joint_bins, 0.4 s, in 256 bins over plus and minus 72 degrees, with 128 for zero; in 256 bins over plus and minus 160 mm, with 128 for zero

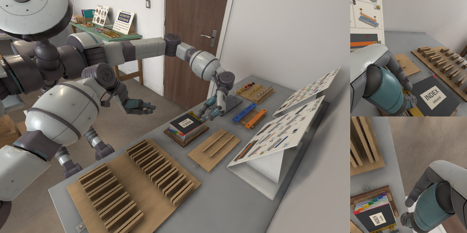R joints 117 20 -74 135 -111 72 81, 496 216 144, 59 74 -33, -56 7 -83, 4, tips 21 41 153, 24 76 154, 9 54 93. L joints 137 80 -112 90 155 -65 -25, 654 416 72, -41 -68 -62, -85 52 -1, 1, tips 22 -43 153, 24 -74 153, 9 -56 79. Torso joints 273. Base. Camera 948 -195 584, -47 63 -62, 77 64 6

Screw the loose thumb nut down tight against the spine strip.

128 128 128 128 128 128 128 8 128 128 128 128 128 128 128 128 128 128 127 128 127 128 128 128 0 129 126 127 128 128 128 128 128 128 128 128 128 128
